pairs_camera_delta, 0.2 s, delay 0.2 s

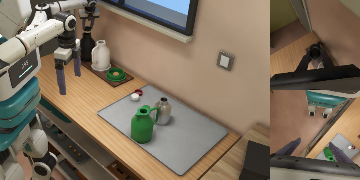R -259 -32 1186, -5 81 58, 25 -55 80, 128. L -329 -434 2041, -22 46 86, 93 -17 33, 44. Base. Camera 1107, 5 -81 -58

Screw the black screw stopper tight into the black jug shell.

R: position x=+0 y=+0 z=+0 | L: position x=-4 y=+7 z=+12 rotation rx=+0.4 ry=-0.2 rz=-0.1 grip=-9 | base forward=+0 left=+0 turn_left=+0.0
